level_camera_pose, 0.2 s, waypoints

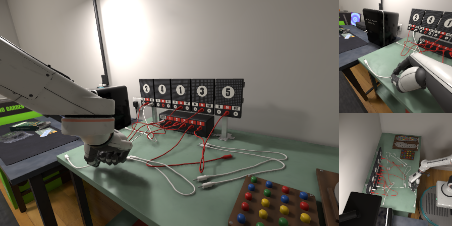R -253 296 453, -45 89 12, 24 -1 97, 0, tips 32 77 167, 31 87 180, 9 62 105, -14 58 94, -30 56 85. Base. Camera 1097, -2 28 96, 100 6 0
R437574363455589512524499597000t500500500i500500500m500500500r500500500l500500500 B500500500

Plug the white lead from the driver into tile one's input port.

Rt498484508i499485495l501500500
